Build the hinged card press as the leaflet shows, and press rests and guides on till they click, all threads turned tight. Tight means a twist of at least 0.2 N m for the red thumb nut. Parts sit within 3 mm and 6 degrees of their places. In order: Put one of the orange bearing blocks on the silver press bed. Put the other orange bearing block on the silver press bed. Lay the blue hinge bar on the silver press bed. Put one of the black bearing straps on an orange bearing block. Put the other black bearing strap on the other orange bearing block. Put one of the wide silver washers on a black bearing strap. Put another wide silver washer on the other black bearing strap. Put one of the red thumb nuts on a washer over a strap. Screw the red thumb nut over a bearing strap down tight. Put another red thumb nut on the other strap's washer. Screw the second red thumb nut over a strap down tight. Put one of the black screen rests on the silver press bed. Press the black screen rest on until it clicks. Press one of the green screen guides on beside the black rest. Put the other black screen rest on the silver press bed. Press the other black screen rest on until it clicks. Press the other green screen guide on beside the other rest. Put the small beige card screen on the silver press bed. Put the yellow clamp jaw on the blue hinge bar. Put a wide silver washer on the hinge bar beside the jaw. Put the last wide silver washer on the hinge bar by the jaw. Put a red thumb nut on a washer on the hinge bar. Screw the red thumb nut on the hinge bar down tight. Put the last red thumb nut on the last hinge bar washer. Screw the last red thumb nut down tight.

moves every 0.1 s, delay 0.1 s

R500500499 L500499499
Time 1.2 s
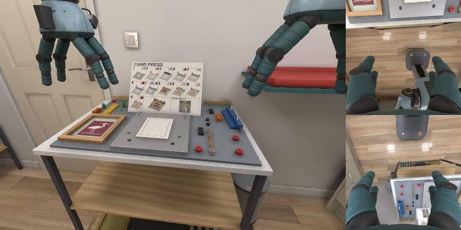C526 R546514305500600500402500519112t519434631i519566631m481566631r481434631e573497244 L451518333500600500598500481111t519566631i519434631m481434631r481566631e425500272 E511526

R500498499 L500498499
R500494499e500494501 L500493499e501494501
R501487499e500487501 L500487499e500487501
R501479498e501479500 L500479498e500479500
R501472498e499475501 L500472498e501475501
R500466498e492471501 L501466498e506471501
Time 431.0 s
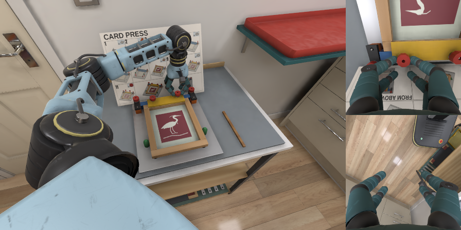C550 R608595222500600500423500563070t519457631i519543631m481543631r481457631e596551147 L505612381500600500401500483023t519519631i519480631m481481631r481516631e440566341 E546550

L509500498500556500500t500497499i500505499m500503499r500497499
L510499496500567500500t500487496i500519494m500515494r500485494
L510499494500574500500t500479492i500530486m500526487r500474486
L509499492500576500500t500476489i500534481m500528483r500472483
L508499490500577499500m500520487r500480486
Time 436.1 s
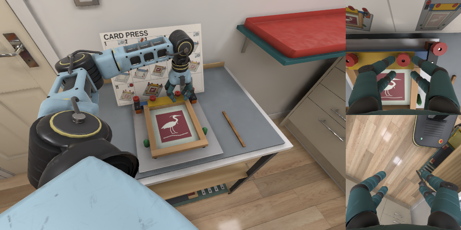C550 R608595222500600500423500563070t519457631i519543631m481543631r481457631e596551147 L508612372500600500591500542032t519524631i519476631m481476631r481524631e438563340 E546550

L508500507501423500500
L506499509501422500500
L504499511500422500500
L502499512500422500500
L499500512500423500500
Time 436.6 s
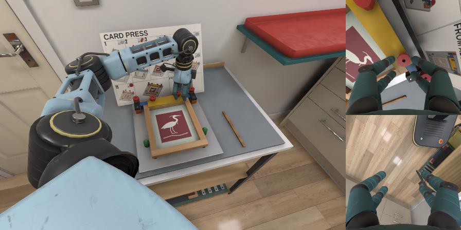C550 R608595222500600500423500563070t519457631i519543631m481543631r481457631e596551147 L510612376500600500519500598032t519524631i519476631m481476631r481524631e442565341 E546550

L497500511500423500500
L494500510500423500500
L491499509501422500500
L490499507501422500500
L488499505500422500500
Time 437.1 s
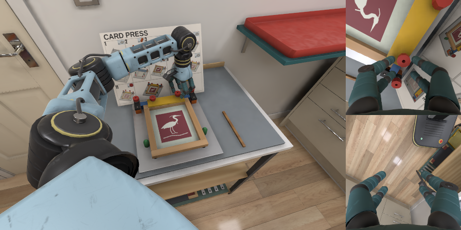C550 R608595222500600500423500563070t519457631i519543631m481543631r481457631e596551147 L508613380500600500424500565032t519524631i519476631m481476631r481524631e443567341 E546550

L488500502500423500500
L489499501500432500500
L492499499500453500500
hold
hold
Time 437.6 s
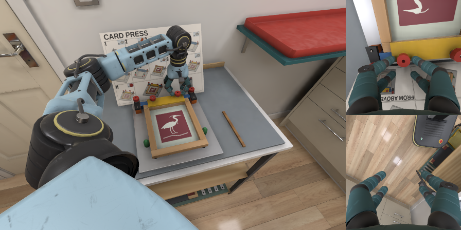C550 R608595222500600500423500563070t519457631i519543631m481543631r481457631e596551147 L505613381500600500402500482032t519524631i519476631m481476631r481524631e441567341 E546550

hold
hold
hold
L500500500500503500500t500492501i500506500m500505500r500491500
L501500500500508500500t500490501r500490500
L503500500500521500500t500495500i500506500m500505500r500495500
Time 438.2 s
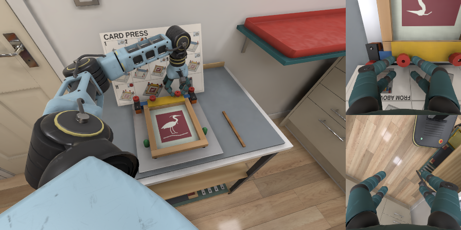C550 R608595222500600500423500563070t519457631i519543631m481543631r481457631e596551147 L504612381500600500402500478029t519522631i519477631m481477631r481522631e440567340 E546550

L505499499500535500500t500500499i500506500m500505500r500496500e506497503
L508500499500552500500i500501499m500505500
L510500497500564500500t499494498i500507497m500506498r500494498
L510499495500572500500t499484495i500520492m500517493r500482492
L510499492500576500500t500477490i500532484m500527485r500472484
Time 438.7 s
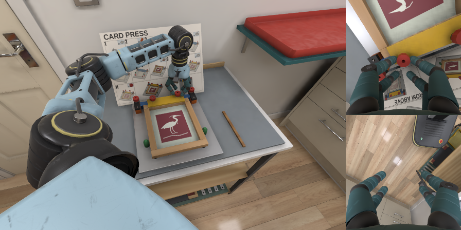C550 R608595222500600500423500563070t519457631i519543631m481543631r481457631e596551147 L507613381500600500404500527022t519519631i519481631m481485631r481514631e442566341 E546550

L509499490500577499500t500475488i500535481m500526484r500474483
L507499488500577499500m500521487r500479487
L504499487500577500500t500476489r500480487
L502499486500578500500
L499499486500578500500
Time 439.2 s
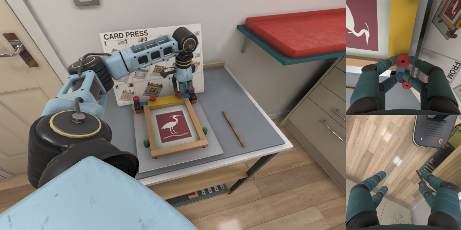C550 R608595222500600500423500563070t519457631i519543631m481543631r481457631e596551146 L510613378500600500474500597018t519517631i519482631m481494627r481504626e443566341 E546550

L496499486500578500500
L493499487500578500500
L491499489500577500500
L490499491500577500500
L488499493500577500500
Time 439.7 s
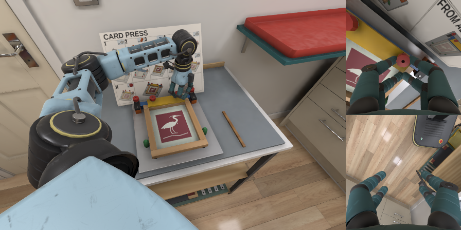C550 R608595222500600500423500563070t519457631i519543631m481543631r481457631e596551146 L509613373500600500571500570018t519517631i519482631m481494627r481504626e439564341 E546550

L487499495500577500500
L486499498500578500500
L487499501500578500500
L487499504500578500500
L489499506500577500500
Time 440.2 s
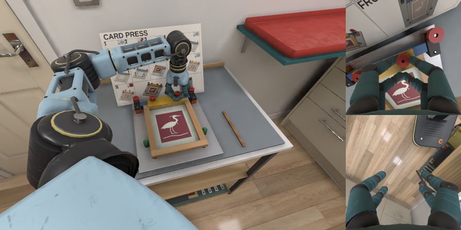C550 R608595222500600500423500563070t519457631i519543631m481543631r481457631e596551146 L504613372500600500596500472018t519517631i519482631m481494627r481504626e435562339 E546550

L490499508500577500500
L492499510500577500500
L495499511500578500500
L497499512501578500500
L500499512501578500500
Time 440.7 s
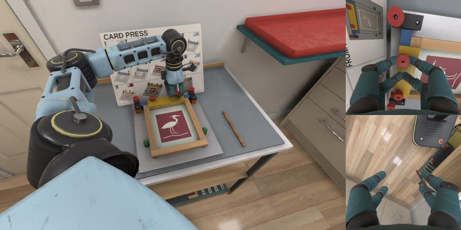C550 R608595222500600500423500563070t519457631i519543631m481543631r481457631e596551147 L501613375500600500524500403018t519516631i519482631m481494627r481504626e434561339 E546550

L503499511501578500500
L505499510500574500500e511499505
L505499506500554500500i500535480e509499504
L503499503500531500500
hold
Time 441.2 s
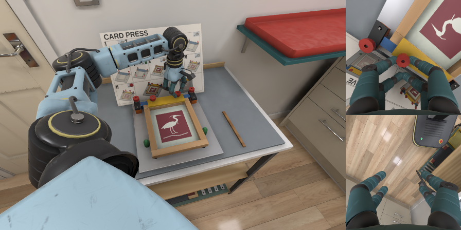C550 R608595222500600500423500563070t519457631i519543631m481543631r481457631e596551147 L502613380500600500428500431018t519516631i519482631m481494627r481504626e437562340 E546550

hold
hold
hold
L499499499500497500500t500482493i500528487m500516491r500485491
L498499498500492500500t500494498i500510497m500506497r500495497
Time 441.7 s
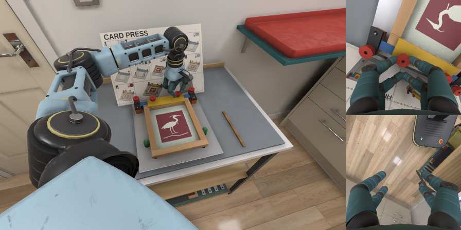C550 R608595222500600500423500563070t519457631i519543631m481543631r481457631e596551147 L502613380500600500424500435018t519517631i519482631m481494627r481504626e437562340 E546550

L497499496500479500500t500501500i500499500m500499500r500501500
L496499494500465500500t500503500i500497500m500497500r500503500
L495499492500448500500t500505500i500495500m500495500r500504500
L495499490500436500500t500507500i500494499m500489502r500513502
L497499489500428500500t500504500i500496500m500488503r500514504
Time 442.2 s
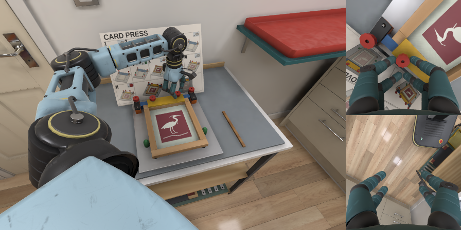C550 R608595222500600500423500563070t519457631i519543631m481543631r481457631e596551147 L501613379500600500455500411027t519521631i519477631m481489627r481508627e436561340 E546550

L499500487500424500500i500499500m500490503r500513503
L501500487500423500500i500501500m500493502r500508502
L504499488500422500500r500505501
L506499489500422500500
L508499491500422500500
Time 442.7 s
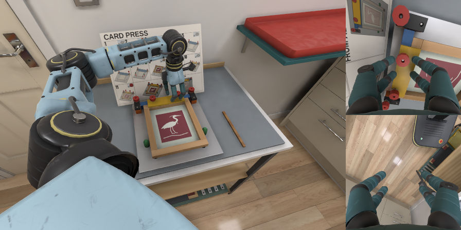C550 R608595222500600500423500563070t519457631i519543631m481543631r481457631e596551147 L502613374500600500553500415032t519524631i519475631m481477631r481523631e434561339 E546550

L510499493500423500500m500499500
L511499495500423500500
L512499497500423500500
L512500499500422500500
L511500502500422500500
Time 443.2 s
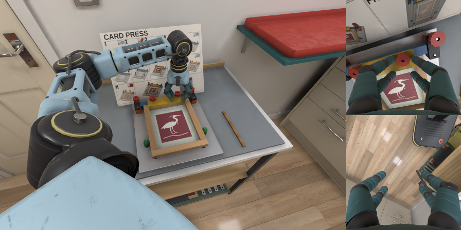C550 R608595222500600500423500563070t519457631i519543631m481543631r481457631e596551147 L506613372500600500599500515032t519524631i519476631m481476631r481524631e437563340 E546550

L510500505501422500500
L509500507501423500500e512503504
L507499509500423500500
L505499510500423500500
L502499511500422500500
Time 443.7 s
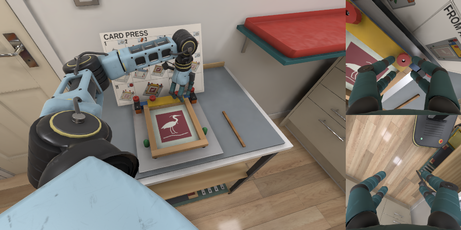C550 R608595222500600500423500563070t519457631i519543631m481543631r481457631e596551147 L510613375500600500536500593032t519524631i519476631m481476631r481524631e441565341 E546550

L500499512501422500500
L497499511501422500500
L495500510500423500500
L493500509500423500500
L491500508500423500500
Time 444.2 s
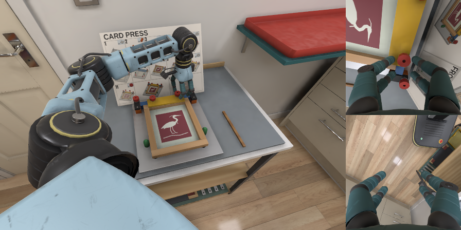C550 R608595222500600500423500563070t519457631i519543631m481543631r481457631e596551147 L509613379500600500445500584032t519524631i519476631m481476631r481524631e443566342 E546550

L489500506500423500500
L487499504500422500500
L487499502501426500500
L491499500500446500500
L495499499500469500500
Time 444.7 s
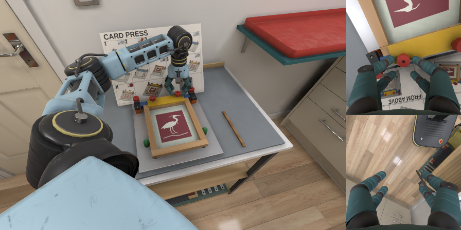C550 R608595222500600500423500563070t519457631i519543631m481543631r481457631e596551147 L505613381500600500401500489032t519524631i519476631m481476631r481524631e441566341 E546550

L498499499500487500500
hold
hold
hold
L500500499500503500500t500494500i500506500m500505500r500495500
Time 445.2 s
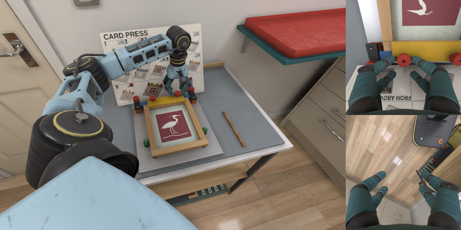C550 R608595222500600500423500563070t519457631i519543631m481543631r481457631e596551147 L504613381500600500403500477032t519524631i519476631m481476631r481524631e440566341 E546550

L501500499500508500500t500498499i500504499m500503499r500497499
L503500499500521500500t500491498i500515496m500515496r500486496
L505499499500535500500t500496500i500505500m500504500r500496500
L507499499500552500500t500502501i500498501m500502501
L509499497500564500500m500500502r500500502
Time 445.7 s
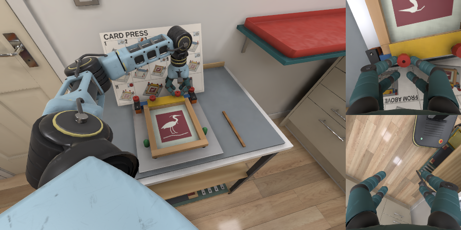C550 R608595222500600500423500563070t519457631i519543631m481543631r481457631e596551147 L506613381500600500400500502022t519519631i519481631m481485629r481515629e441566341 E546550

L510500495500572500500t500496499i500507498m500504499r500496499
L510500492500576500500t500485495i500521492m500517493r500483493
L508500490500577500500t500478491i500532484m500527485r500473485
L506499489500578499500t500477490i500533482m500526485r500475485
L504499488500578499500t499477489i500533481r500479487
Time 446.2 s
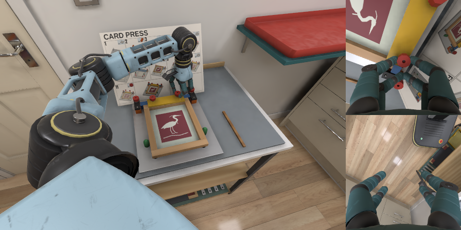C550 R608595222500600500423500563070t519457631i519543631m481543631r481457631e596551147 L510613379500600500455500589019t519518630i519483630m481495626r481505626e443566341 E546550

L502499487500578500500i500533482r500480488
L499499487500577500500
L497499487500577500500t500477490
L494499488500577500500
L491499489500578500500
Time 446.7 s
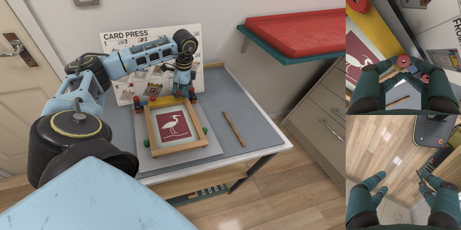C550 R608595222500600500423500563070t519457631i519543631m481543631r481457631e596551147 L509613374500600500555500584018t519518630i519483631m481495627r481505626e441565341 E546550

L490499491500578500500
L488499493500578500500
L488499496500577500500
L487499498500577500500
L487499501500577500500
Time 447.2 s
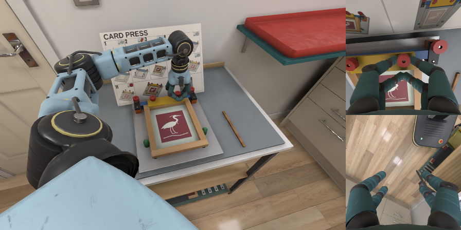C550 R608595222500600500423500563070t519457631i519543631m481543631r481457631e596551146 L506613372500600500600500504018t519518630i519483631m481495627r481505626e437563340 E546550

L488499503500578500500
L489499505500578500500
L490499507500578500500
L492499509500578500500e499496500
L495499511500578500500e503496502
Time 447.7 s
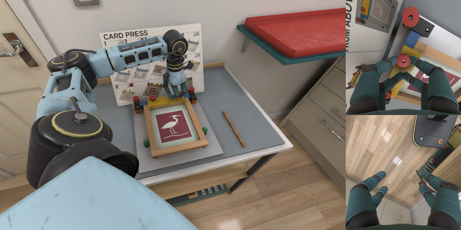C550 R608595222500600500423500563070t519457631i519543631m481543631r481457631e596551146 L502613374500600500553500415018t519517630i519483631m481495627r481505626e434562339 E546550

L497499511500578500500
L500499511500577500500
L502499511500577500500
L504499510500574500500
L504499507500555500500
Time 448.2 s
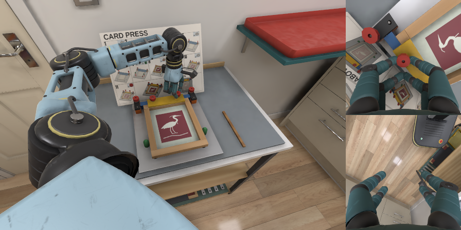C550 R608595222500600500423500563070t519457631i519543631m481543631r481457631e596551147 L501613379500600500453500412018t519517630i519483631m481495627r481505626e435561339 E546550

Lt500478490i500534480
hold
hold
hold
hold
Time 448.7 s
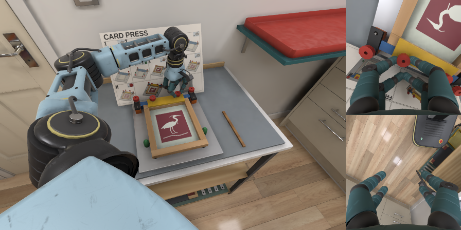C550 R608595222500600500423500563070t519457631i519543631m481543631r481457631e596551147 L502613380500600500424500436018t519517630i519483631m481495627r481505626e437562340 E546550

L499499499500497500500t499483493i500527487m500516491r500485491
L498499498500492500500t500494498i500510496m500505497r500495497
L497499497500479500500t500501500i500499500m500499500r500501500
L495499495500465500500t500503500i500497500m500497500r500503500
L495499492500448500500t500505500i500496500m500495500r500504500
L495499490500436500500t500506500i500495500m500488502r500511502
